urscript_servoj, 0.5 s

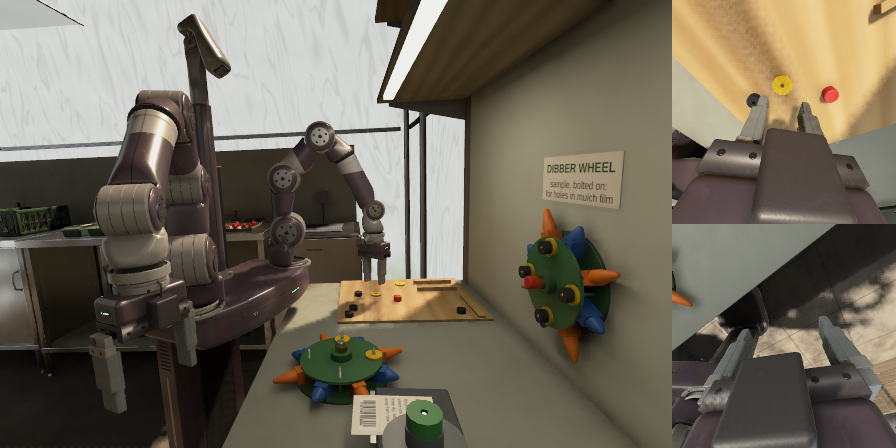R joints 52 -19 42 108 0 48 -52, 229 -401 147, 1 0 -100, 0 -100 0, 94. L joints 28 -1 33 120 1 28 43, 296 314 68, 0 -1 -100, 95 -30 0, 44. Torso joints 618. Base. Camera 634 -662 403, -43 89 -15, 90 43 -4
servoj([0.9022, -0.3292, 0.7375, 1.8831, 0.0056, 0.8426, -0.9071]) # right
rq_move(0) # right
servoj([0.4951, -0.0093, 0.5728, 2.0995, 0.0211, 0.4868, 0.7539]) # left
rq_move(135) # left
set_torso([0.618])
set_base([0.000, 0.000, 0.0000])

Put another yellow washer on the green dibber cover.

servoj([0.9007, -0.3301, 0.7376, 1.8840, 0.0034, 0.8417, -0.9041]) # right
servoj([0.5368, 0.0255, 0.5931, 2.0781, -0.0016, 0.4443, 0.7341]) # left
set_base([0.000, 0.000, 0.0001])
